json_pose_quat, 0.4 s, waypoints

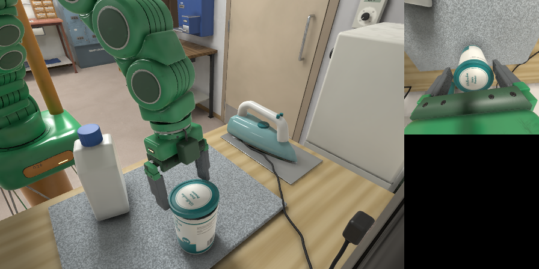R 726 199 134, 17 0 -99, 0 100 0, 93. Camera 977 9 467, -60 57 -56, 69 72 0
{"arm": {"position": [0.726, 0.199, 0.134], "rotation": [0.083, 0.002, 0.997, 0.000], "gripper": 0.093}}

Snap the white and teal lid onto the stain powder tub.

{"arm": {"position": [0.732, 0.199, 0.132], "rotation": [0.035, 0.002, 0.999, 0.002], "gripper": 0.087}}
